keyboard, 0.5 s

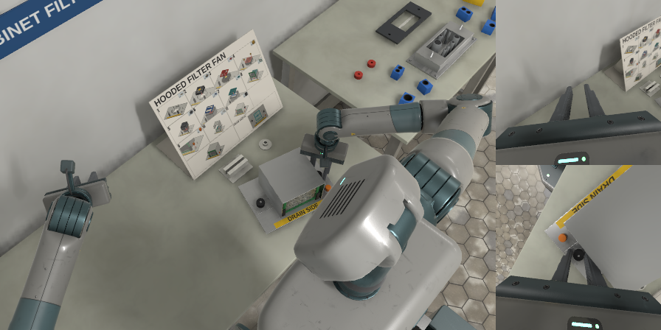R 212 1246 740, 0 100 0, -95 0 31, 30. L -403 968 561, -22 67 71, 95 0 30, 30. Camera 1273, -1 85 53, 100 1 0

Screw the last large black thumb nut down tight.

R> a1 e45 x11
